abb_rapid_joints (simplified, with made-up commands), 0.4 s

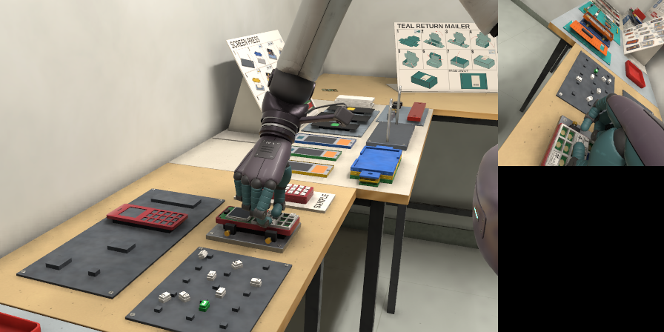R joints 11 47 -14 104 -125 -60 29, 449 -50 27, 0 0 -100, 6 100 0, 8, tips 18 30 106, 18 63 108, 6 44 69, -10 41 61, -22 40 56. Torso joints 684. Base. Camera 195 695 385, 35 -88 -31, -93 -37 1
MoveAbsJ [11.4,47.3,-14.3,103.7,-124.7,-60.2,29.3], v10, fine, tool0;
g_MoveTo 8.2;
Set_thumb [17.6,30.4,106.3];
Set_index [17.7,63.3,107.6];
Set_middle [6.2,44.0,69.4];
Set_ring [-10.0,41.2,61.2];
Set_little [-21.9,39.8,55.7];
Set_torso [684.2];
Set_base [0.0,0.0,0.0];

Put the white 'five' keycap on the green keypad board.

MoveAbsJ [9.8,45.1,-14.5,104.5,-125.2,-60.6,31.4], v30, fine, tool0;
g_MoveTo 8.4;
Set_thumb [17.6,30.5,106.5];
Set_index [17.7,63.3,107.5];
Set_middle [6.1,43.6,74.2];
Set_ring [-10.0,41.1,64.3];
Set_little [-21.3,39.6,58.5];
